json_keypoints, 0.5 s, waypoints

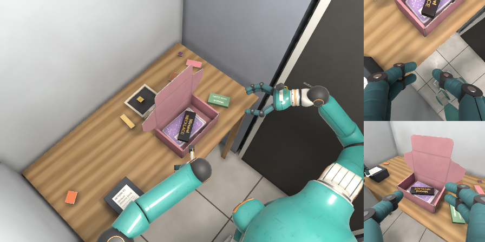R 416 -335 1084, 75 53 -39, 59 -81 3, 71, tips 0 -45 145, 12 43 146, -12 43 146. L 407 -2 987, 28 -17 -95, -67 -74 -7, 26, tips 0 22 145, 12 -21 146, -12 -21 146. Base. Camera 199 283 2023, 31 -35 -88, -71 -70 3
{"right": {"points": [325.3, -399.2, 1130.4, 388.8, -298.3, 1082.8, 442.4, -372.1, 1085.3], "thumb": [0.0, -45.1, 145.3], "index": [11.5, 43.2, 146.4], "middle": [-11.5, 43.2, 146.4]}, "left": {"points": [373.3, 17.9, 1100.5, 391.5, -18.9, 985.4, 422.4, 15.0, 988.7], "thumb": [0.0, 22.1, 145.5], "index": [11.5, -21.0, 146.3], "middle": [-11.5, -21.0, 146.4]}, "base": [0.0, 0.0, 0.000]}

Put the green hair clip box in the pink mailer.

{"right": {"points": [439.3, -451.4, 996.1, 497.2, -364.4, 921.8, 549.0, -438.2, 931.0], "thumb": [0.0, -45.3, 145.1], "index": [11.5, 43.5, 146.4], "middle": [-11.5, 43.5, 146.4]}, "left": {"points": [373.3, 17.7, 1100.3, 391.3, -19.3, 985.2, 422.5, 15.0, 988.5], "thumb": [0.0, 23.0, 145.5], "index": [11.5, -20.6, 146.1], "middle": [-11.5, -21.4, 146.5]}, "base": [-0.1, 0.0, 0.000]}
